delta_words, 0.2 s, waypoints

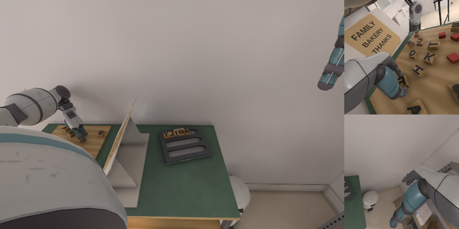R 324 118 302, 0 100 0, 75 0 66, 119, tips 21 -14 152, 30 130 154, 6 130 155. L -515 638 633, 2 100 -1, -78 3 62, 21, tips 22 -28 153, 23 -86 155, 9 -54 92. Base. Camera 1492, 0 60 80, 100 0 0

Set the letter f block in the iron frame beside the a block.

R right 0t500500500 L right 0 tipaway 0 close 16t500491498i501511497m500500499 B500500500
